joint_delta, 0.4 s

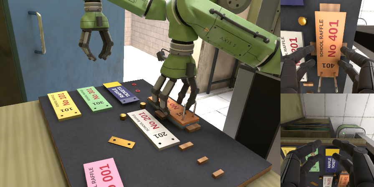R joints 32 -20 81 50 120 157 -100, 422 -380 1015, -1 14 -99, -100 -5 0, 23, tips 18 -20 147, 18 20 147, -18 20 147, -18 -20 147. L joints -47 -26 60 78 120 147 168, 317 -56 951, 0 1 -100, -100 -1 0, 58, tips 18 37 146, 18 -37 147, -18 -37 147, -18 33 146. Torso joints 806. Base. Camera 678 345 1235, -47 -77 -43, -86 50 6

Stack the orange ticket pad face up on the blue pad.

R500499501500500501499500t500500500i500500500m500500500r500500500 L497491514500489511493508t500505501i500497500m500497500r500511500 B500500500
